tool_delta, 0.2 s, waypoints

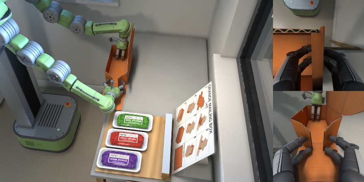R -113 1280 1185, 13 34 93, 99 0 -14, 61, tips 18 -41 146, 18 36 146, -18 25 145, -18 -28 145. L -96 1306 1485, -15 99 6, 13 -4 99, 3, tips 18 4 144, 18 -15 144, -18 -14 143, -18 5 145. Base. Camera 2104, 1 75 66, 100 -1 0

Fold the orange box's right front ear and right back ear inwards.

R499501501500500500485t500507499i500491499m500495500r500505500 L504500513500506500497t500479487i500531483m500528485r500469478 B500500500
